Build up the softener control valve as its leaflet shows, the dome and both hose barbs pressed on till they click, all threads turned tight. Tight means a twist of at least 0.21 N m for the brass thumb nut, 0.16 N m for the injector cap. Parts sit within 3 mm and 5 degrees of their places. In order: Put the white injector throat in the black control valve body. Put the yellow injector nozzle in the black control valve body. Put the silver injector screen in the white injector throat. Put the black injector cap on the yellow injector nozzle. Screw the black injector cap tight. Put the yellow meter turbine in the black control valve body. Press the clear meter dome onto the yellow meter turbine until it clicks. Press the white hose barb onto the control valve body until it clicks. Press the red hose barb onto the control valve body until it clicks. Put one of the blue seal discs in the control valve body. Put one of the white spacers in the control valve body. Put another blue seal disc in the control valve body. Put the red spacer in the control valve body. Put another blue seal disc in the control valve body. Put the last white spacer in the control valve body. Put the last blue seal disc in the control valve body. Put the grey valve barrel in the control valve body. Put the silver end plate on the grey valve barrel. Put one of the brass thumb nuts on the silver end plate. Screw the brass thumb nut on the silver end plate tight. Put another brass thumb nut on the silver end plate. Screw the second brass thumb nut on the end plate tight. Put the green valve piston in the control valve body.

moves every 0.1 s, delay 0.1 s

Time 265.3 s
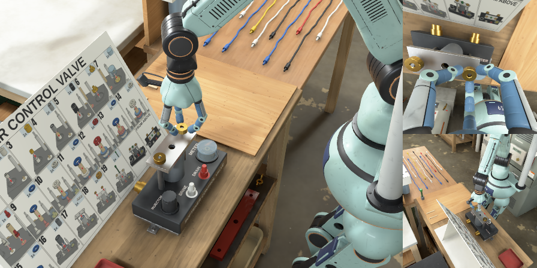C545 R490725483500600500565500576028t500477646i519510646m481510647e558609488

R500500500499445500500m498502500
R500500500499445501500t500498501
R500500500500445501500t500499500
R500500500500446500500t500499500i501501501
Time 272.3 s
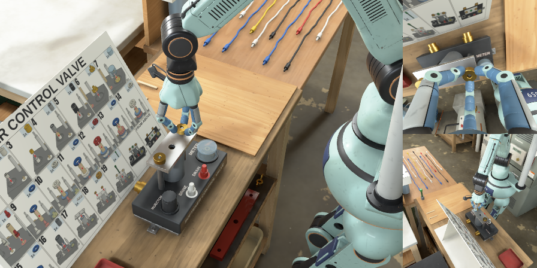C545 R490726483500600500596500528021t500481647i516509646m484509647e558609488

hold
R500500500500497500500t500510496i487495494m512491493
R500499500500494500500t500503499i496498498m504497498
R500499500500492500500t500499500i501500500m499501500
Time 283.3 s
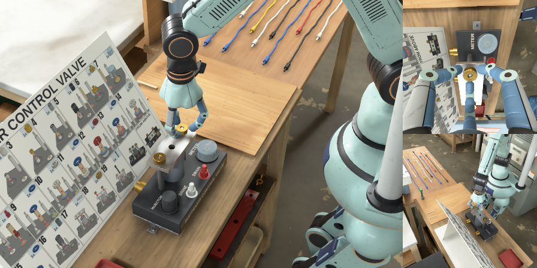C545 R490726482500600500560500420033t500476646i521512646m479512647e558609488

R500500500500445501500
R500500500500449501500
R500500500500469500500
R500500500500488500500
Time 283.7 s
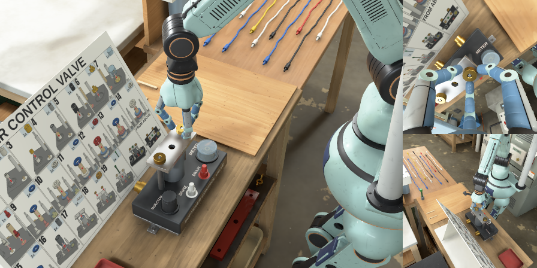C545 R490726482500600500599500483033t500476646i521512646m479512647e558609488

R500500500500498500500
hold
Rt500504500i496498500m505497500
hold
Rt500504500i496498500
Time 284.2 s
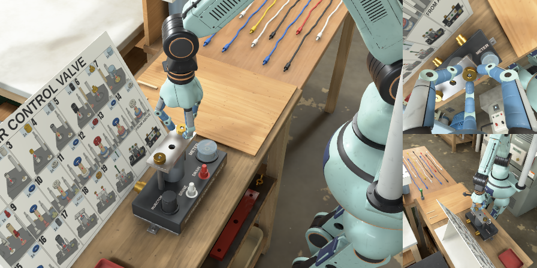C545 R490726482500600500599500487029t500478646i520511646m481511647e558609488

Rt500504500i496498500m505497499
Rt500502500i499500500m501500499
Rt500504498i494497497m507496496
Rt500509496i488493494m513492493
Rt500512494i483490490m518489490
R500500500500504500500i484491491m517490491
R500500500500522500500
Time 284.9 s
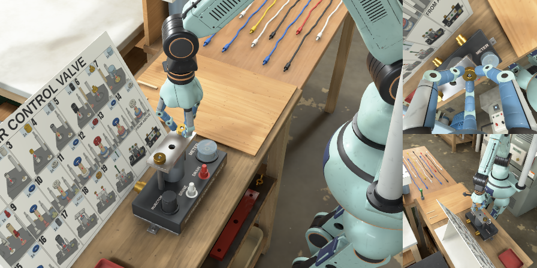C545 R490726482500600500599500487022t500481646i516509646m484509646e558609488

R500500500500541500500i485492492
R500500500500550500500
R500500500500552499500
R500500500500552499500
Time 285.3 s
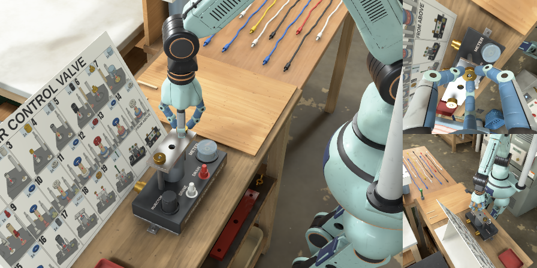C545 R490726482500600500574500433021t500481646i516509646m484510646e558609488

R500500501500552500500
R500499501500553500500
R500499501500552500500
R500500501500552499500m515489491
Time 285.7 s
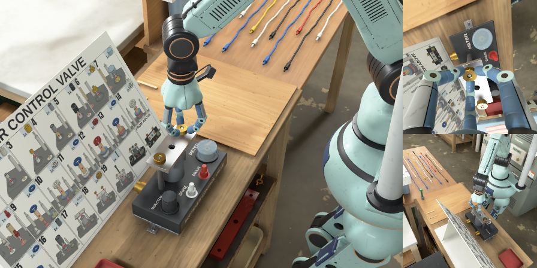C545 R490726482500600500515500401021t500481646i516509646m484510646e558609488

R500500501500552499500
R500500501500553500500
R500500501500552500500
R500499501500552500500
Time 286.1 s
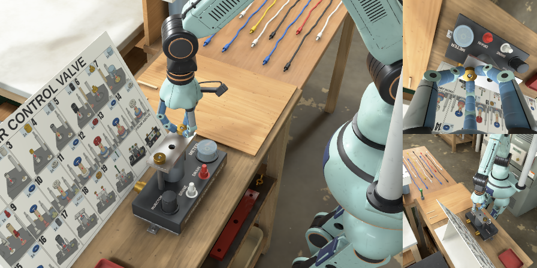C545 R490726482500600500433500426021t500482646i517509646m485510646e558609488

R500499501500552499500
R501500501500552499500i483492491m514488492
R501500501500552500500
R501499501500552500500
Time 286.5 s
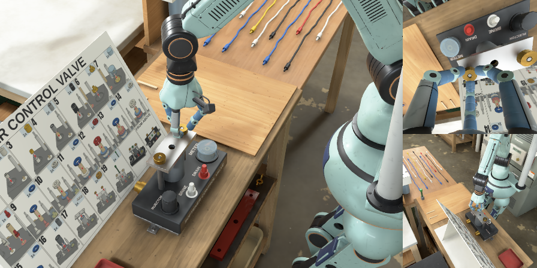C545 R490726482500600500401500485021t500482646i517509646m485510646e558609488

R501499501500552500500
R501500501500552499500
R501500500500552499500
R501500500500552500500
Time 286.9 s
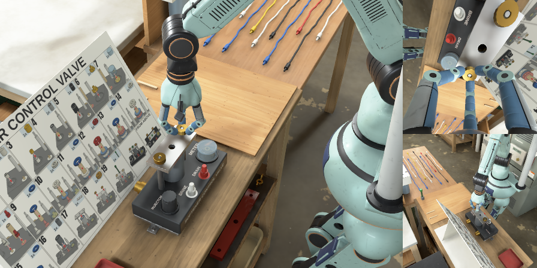C545 R490726482500600500419500559021t500481646i516509646m485510646e558609488

R501500500500552500500
R501500500500552500500
R501500500500552499500
R501499500500553499500
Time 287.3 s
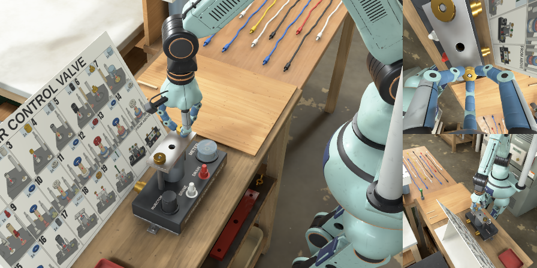C545 R490726482500600500493500600021t500481646i516509646m485509646e558609488

R500500500500553500500
R500500500500552500500
R500499500500552500500
R500500500500552500500
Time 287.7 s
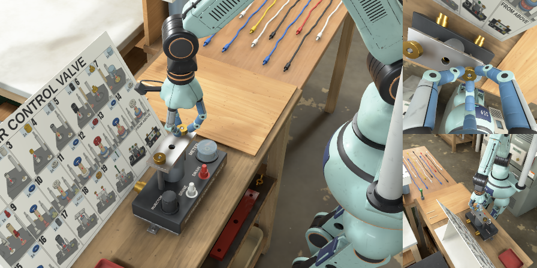C545 R490726483500600499559500581021t500481646i516509646m484509646e558609488

R500500500501549500500
R500500500500530499500
R500500500500511500500
hold
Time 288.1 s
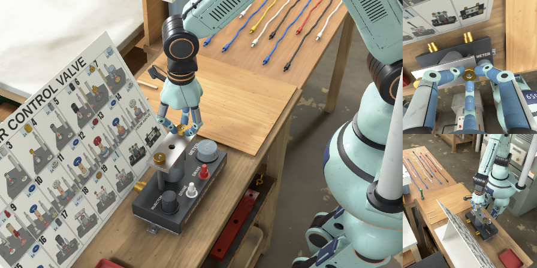C545 R490726483500600499596500528021t500481646i516509646m484509646e558609488

hold
R500500500500496500500t500509496i488494494m511491494
R500500500500493500500t500503499i496498498m504497498
R500500500500492500500t500499500i501500500m499501500
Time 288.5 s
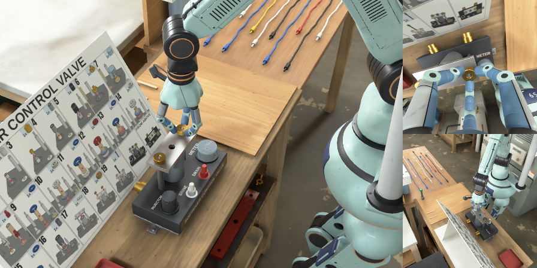C545 R490726483500600500596500529022t500481646i516509646m484509646e558609488

R500500499500489500500t500497500i503501500m498502500
R500500499500472500500t500497500i503501500m498502500
R500500500500455500500
R500500500500447500500
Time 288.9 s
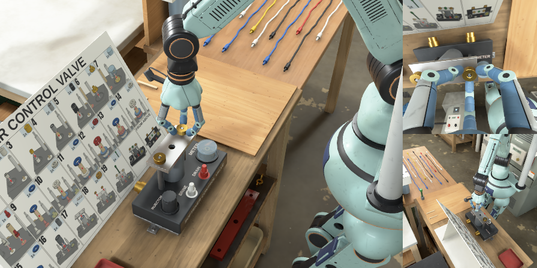C545 R490726482500600500580500560028t500477646i518511646m481510647e558609488

R500500500500445500500i501501500m498502500
R500500500500445500500t500499500i502501500
R500500500500445500500
R500500500500446500500
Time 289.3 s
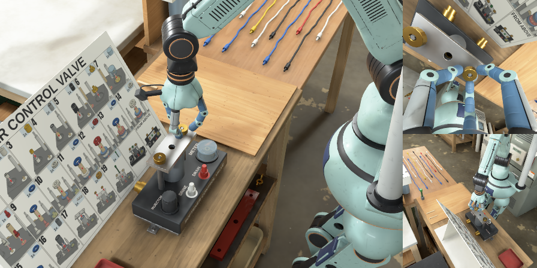C545 R490726482500600500521500598030t500477646i520511646m480512647e558609488

R500500500500445500500
R500500500499445500500
R500500500499446500500
R500500500500445500500
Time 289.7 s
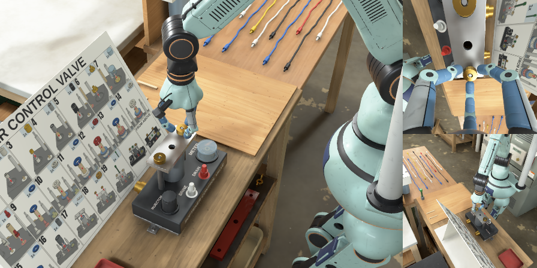C545 R490726482500600500443500582032t500476646i521512646m479512647e558609488

R500500500500445501500
R500500500500445500500
R500500501500445500500
R500500500500445500500
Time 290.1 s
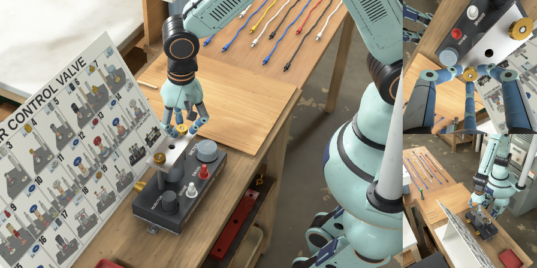C545 R490726482500600500401500515032t500476646i521512646m479512647e558609488

R500500500500446500500
R500500500500445500500
R500500500500445500500
R500500500500444500500
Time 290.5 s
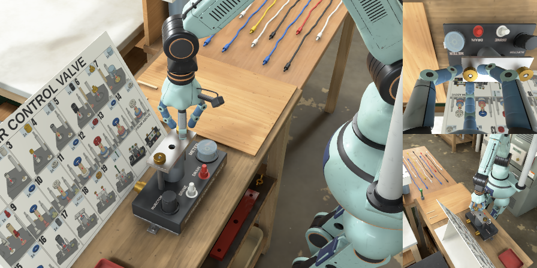C545 R490726482500600500422500438032t500476646i521512646m479512647e558609488

R500500500500445500500
R500500500500446500500
R500500500500445500500
R500500500500445500500
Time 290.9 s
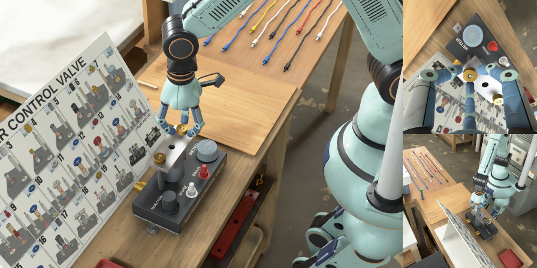C545 R490726483500600500493500400032t500476646i521512646m479512647e558609488

R500500500500445501500
R500500500500445501500
R500500500500445500500
R500500500500445500500
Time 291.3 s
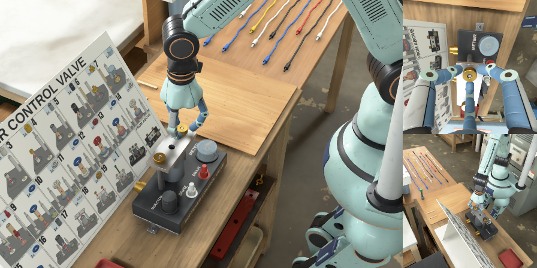C545 R490726483500600500569500427032t500476646i521512646m479512647e558609488

R500500500500449500500
R500500500500468500500
R500500500500489500500
hold
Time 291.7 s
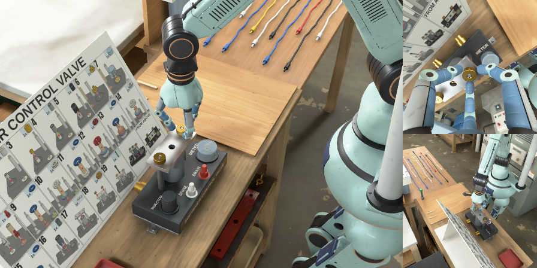C545 R490726483500600500599500487032t500476646i521512646m479512647e558609488

hold
Rt500504501i497498501m505497500
hold
Rt500505500i496498500
Rt500501500i495497500m501499500
